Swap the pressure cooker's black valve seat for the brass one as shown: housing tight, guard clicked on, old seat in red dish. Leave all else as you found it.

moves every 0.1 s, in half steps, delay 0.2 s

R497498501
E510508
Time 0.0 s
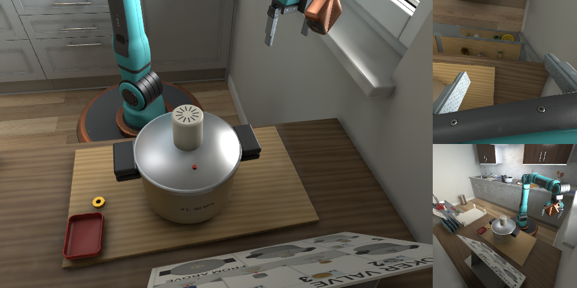C548 R552600431500600500587500549110

E533527
E567555
E602584
E627604
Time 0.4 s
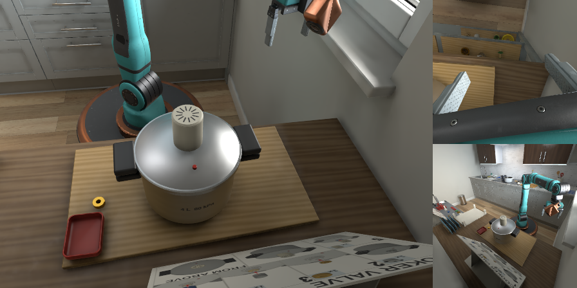C548 R552600431500600500587500549110

E636612
E628605
E604585
E567555
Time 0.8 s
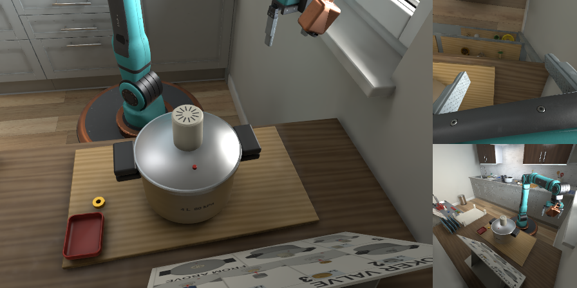C548 R552600431500600500587500549110

hold
hold
hold
hold
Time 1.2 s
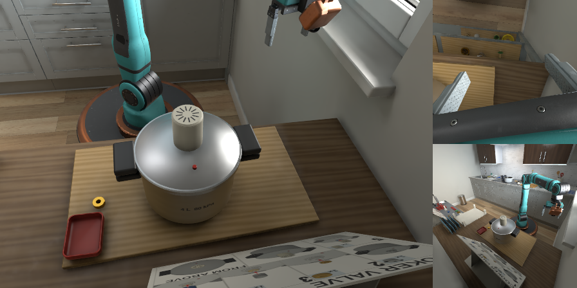C548 R552600431500600500587500549110

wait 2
R486492488497500498485
R473484471493502496500
R450472442486504492500
R431462419478504490500
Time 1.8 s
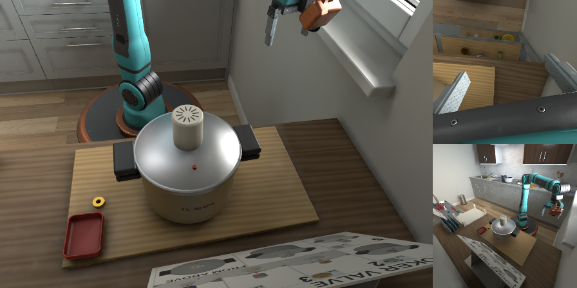C548 R551599430500600499587500549095

R416456400473506487500
R409452392471506486500
R405448387471506486500
R404448386471506487500
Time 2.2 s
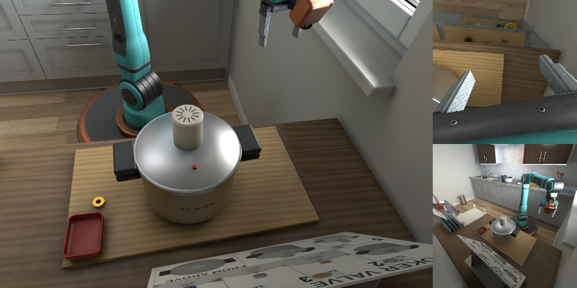C548 R542595418505599490588500547095

R403446384469506486500
R403448383469506486500
R402450384467506486500
R402454383467506486500
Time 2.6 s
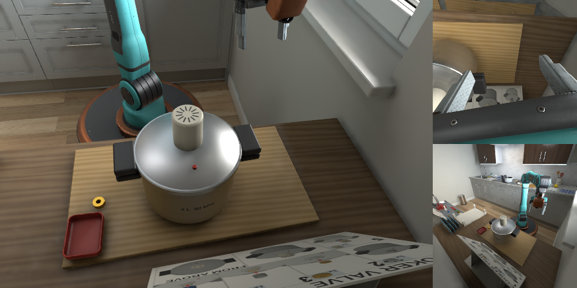C548 R527586399513595473590500544095

R402462381467506486500
R399472381467508486500
R399488380467508487500
R400504382465508486500
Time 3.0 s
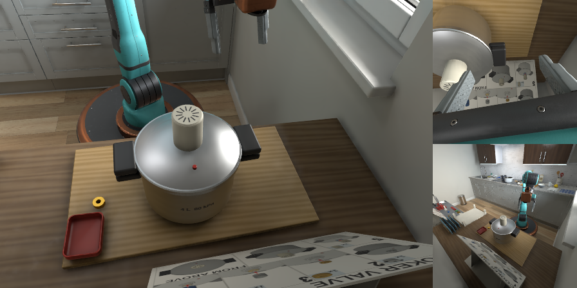C548 R514581383518590460591500542095

R404522386465508485500
R411536394467508486500
R425540414472506488500
R443538438480504492500
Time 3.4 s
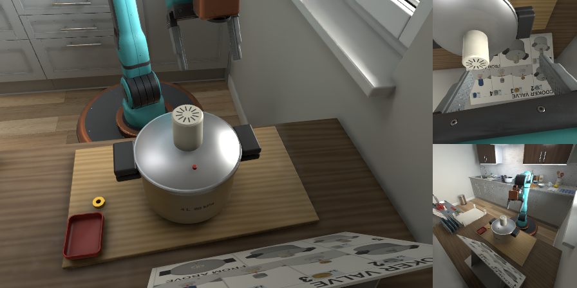C548 R498582363524578443593500538095

R465526463
hold
hold
hold
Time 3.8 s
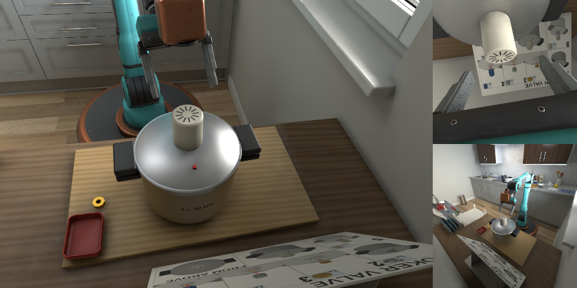C548 R491587355526573436593499537095

R499498502
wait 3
R499496504
hold
hold
R503512497498500499490
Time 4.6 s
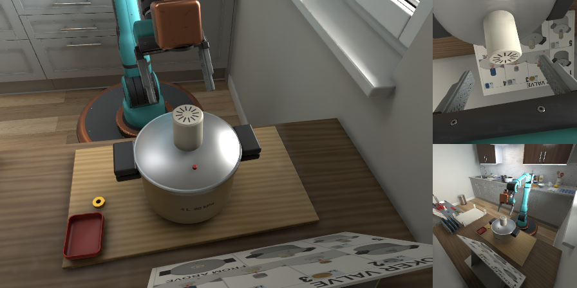C548 R491588355525572436593500536095

R506528490
R511552478
R512568470
R512576468
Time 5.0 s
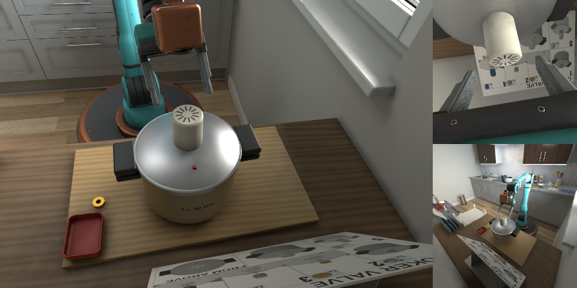C548 R491591354526572435593500536085

R512572470
R511556478
R508540486
hold
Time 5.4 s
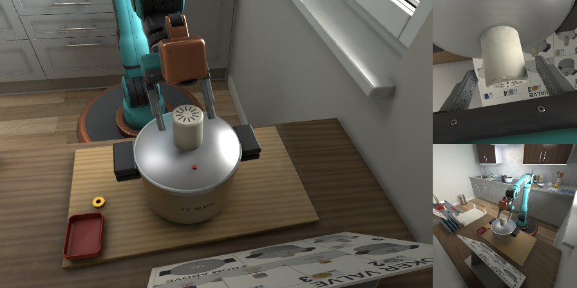C548 R493602349526572435593500536085

R501508498
hold
R499498502500500500460
R499498502499500502460
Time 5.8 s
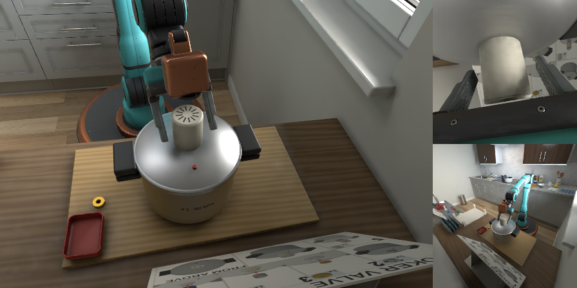C548 R494605348526572435593500536085

R499498502499500502460
R499498502500500500460
R499498502500500500490
R499498502500500500490
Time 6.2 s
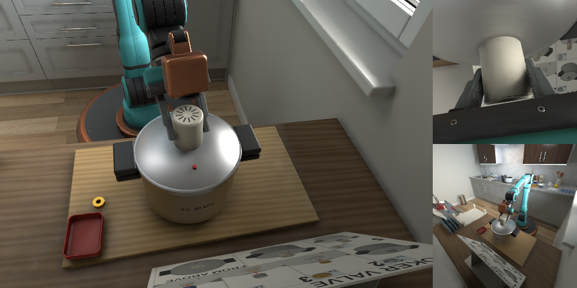C548 R494605348525572435593500536056

R499498502500500500490
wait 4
R499488502
R499476502
R499456502
R499432502
R499412502
R499406502
R499408502
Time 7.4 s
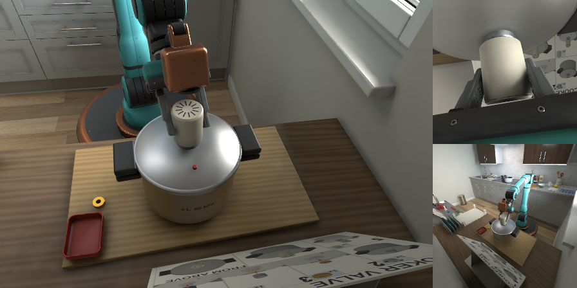C548 R494598348525572435593500536056

R499422504
R499448502
hold
hold
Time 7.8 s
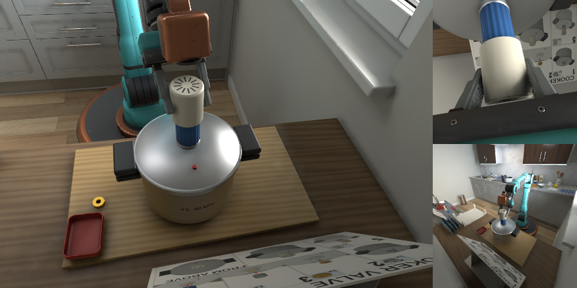C548 R494586348525572435593500536056

hold
hold
R514496514500498500505
R530496527500496500500
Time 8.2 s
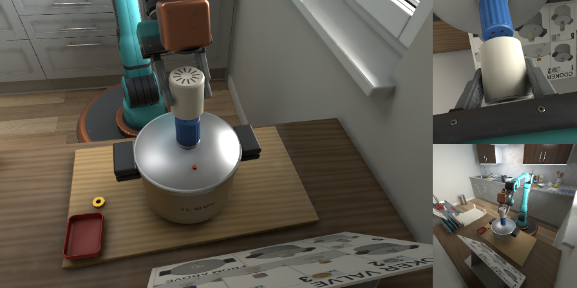C548 R494584348525572435593500536056

R561496547500492500500
R586498566500488500500
R606502580500486500500
R615508588500484500500
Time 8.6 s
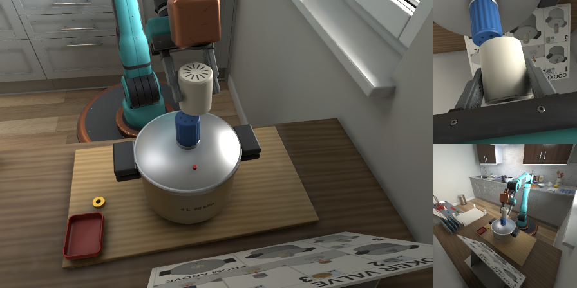C548 R501584353527572436592500539056

R618522590500482500500
R615536589501480498500
R608558584501478498500
R600576577499478497500
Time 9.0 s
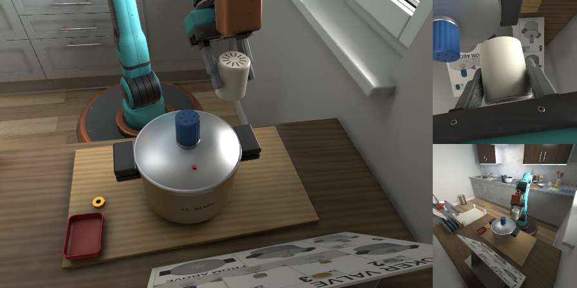C548 R518587366532572438589501547056

R586598567499478497500
R573616558501480498500
R556630545501480498500
R545638537500482500500
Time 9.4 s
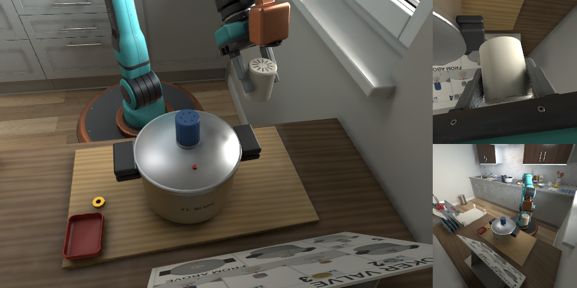C548 R534602377540571442582500557056

R535642530500482500500
R530640527500484500500
R524636521500486500500
R519626518500488500500
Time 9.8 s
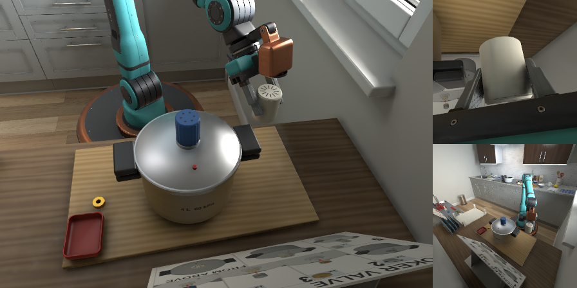C548 R539621381544571446577500563056

R511606512
R505584507
R502560504
R500540503
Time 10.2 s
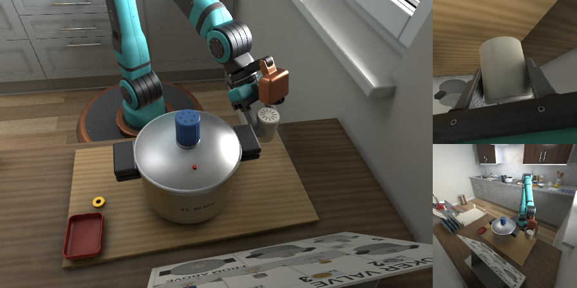C548 R542639383547571448574500567056

R499522501
hold
hold
R499498501
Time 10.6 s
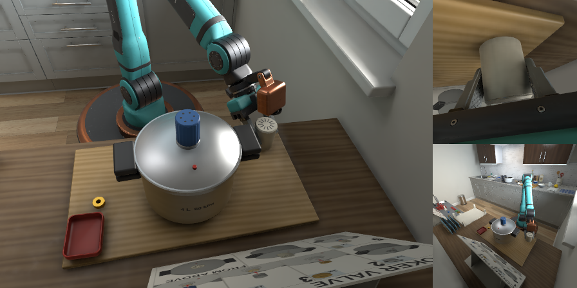C548 R542645383547571448574500567056

R499498501
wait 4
R497498500
hold
hold
hold
R499498501500500500525
hold
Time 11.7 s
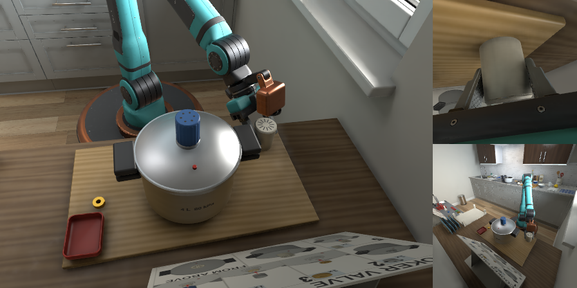C548 R542645383547571448574500567056

hold
hold
R499494501
R495480506
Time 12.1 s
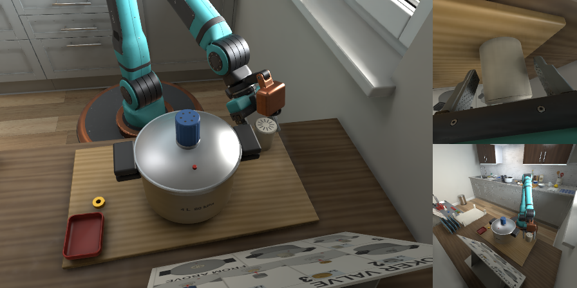C548 R542645383547572448574500567081

R491460510
R482426519
R473398524
R464382516507510501500
R456380501516522501500
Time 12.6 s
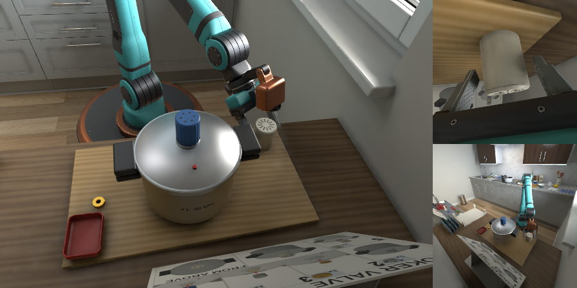C548 R540638385547571448574500567081

R452390481524532503500
R451400469527538505489
R450408464529542505500
R450412463528542505500
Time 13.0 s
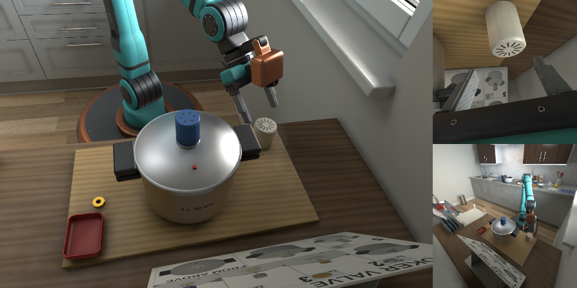C548 R533619384540577450582494557070

R449414464530544504500
R449416464529542504500
R447422462529544505500
R447430460530542505500
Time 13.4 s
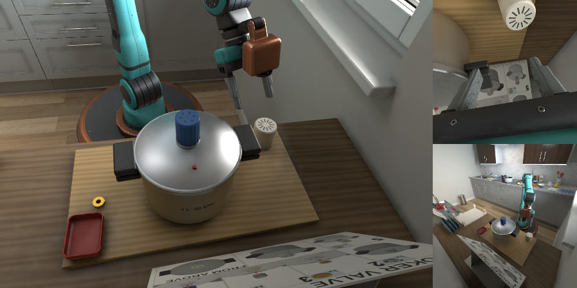C548 R526606378527585455593489536070

R444438459530544505500
R443446457530542505500
R440452454529542506500
R440460452530542504500
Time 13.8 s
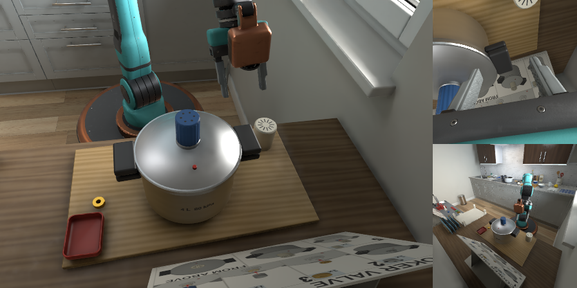C548 R519598373518591463598487515070

R437468450530542504500
R434476450530544504500
R433484448530542506500
R431492446531542506500
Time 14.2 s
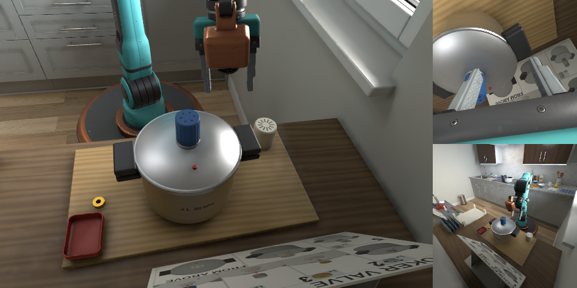C548 R510592365509597475599489492070

R431500445529542505500
R434506446528540506500
R442508455524534503500
R455508465518526504500
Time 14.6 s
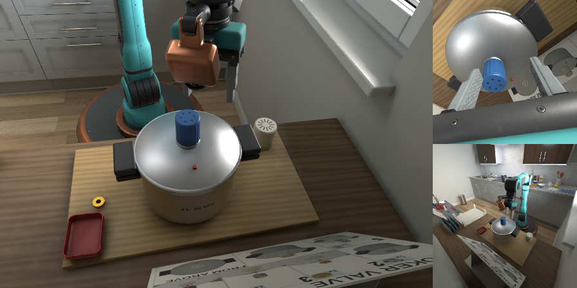C548 R500591357503599490595494468070

R472506479
hold
hold
hold
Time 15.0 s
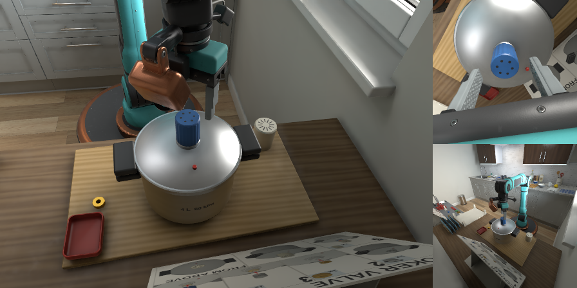C548 R493592351500600500589500455070

R498498501
hold
R499500503
R499512503
R501528502
R501544502
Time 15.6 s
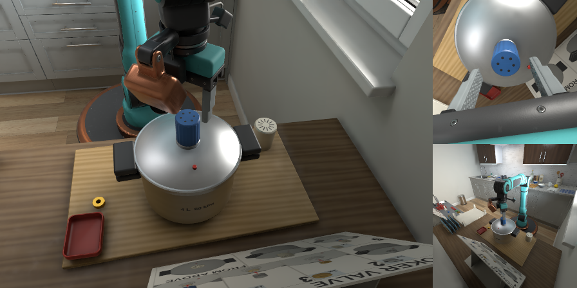C548 R492593351500600500589500455070

R500554500
R499548503
R499536503
R499520503
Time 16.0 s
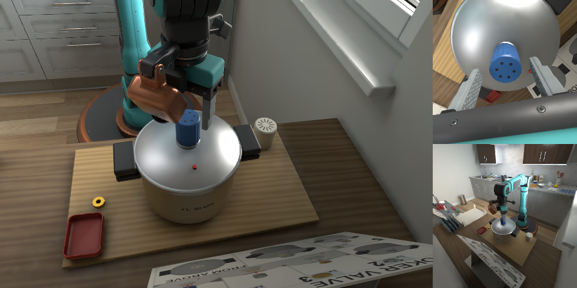C548 R493599351500600500589500455070

hold
hold
R501498502500500500460
R501496502500500500460
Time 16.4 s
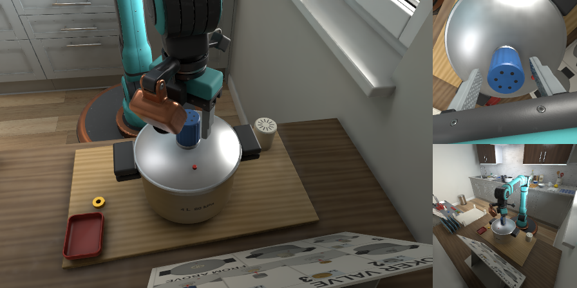C548 R492603351500600500589500455070

R501496502500500500460
R499498503500500500460
R499498503500500500490
R499498503500500500490
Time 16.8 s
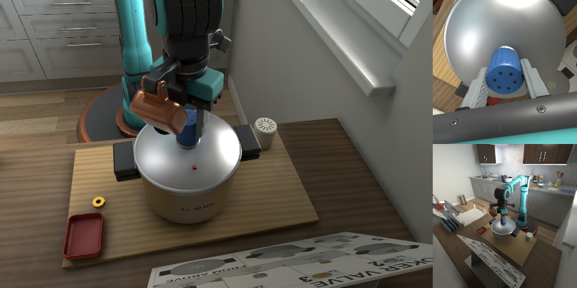C548 R493603350500600500589500455045

R499498503500500500490
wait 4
R499502503
R499504503500494500500
R499506503500454500500
R499506503500408500500
R499506503500368500500
R499506503500348500500
R498506502500342500500
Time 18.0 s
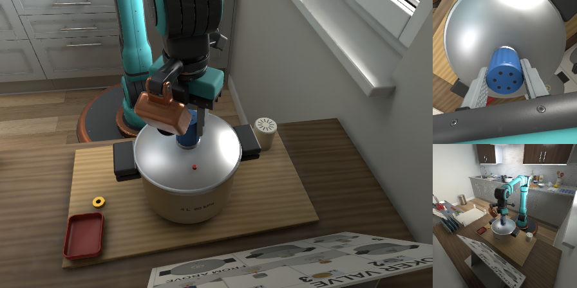C548 R493603350500600500599500487045

R498506502500340500500
R497506503500340500500
R496506503500340500500
R497506503500340500500
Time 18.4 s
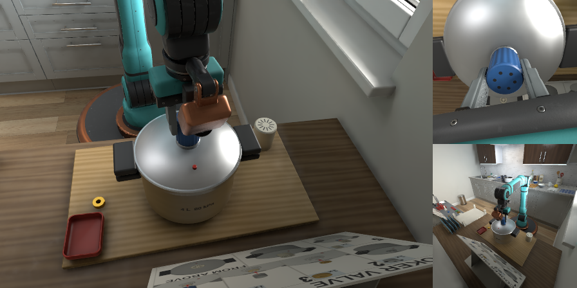C548 R493603350500600500583500556045

R497506502500340500500
R496506502500340500500
R499506502500338500500
R498506502500338500500
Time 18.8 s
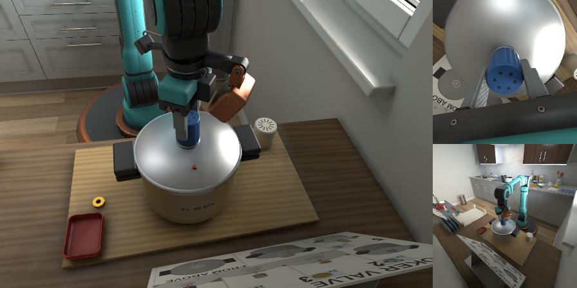C548 R493603351500600500515500599045

R498506502500340502500
R497508501499340502500
R497508501499340502500
R497508500499340501500
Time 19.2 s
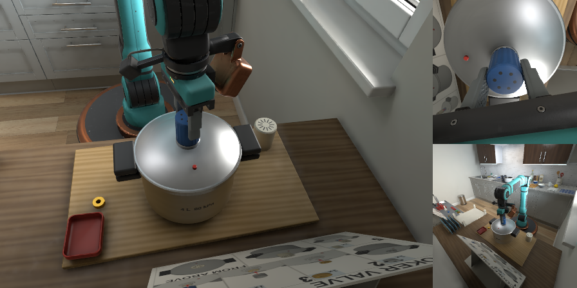C548 R493603351500600500429500570045

R498508501498346501500
R498508501498386501500
R498508500498430500500
hold
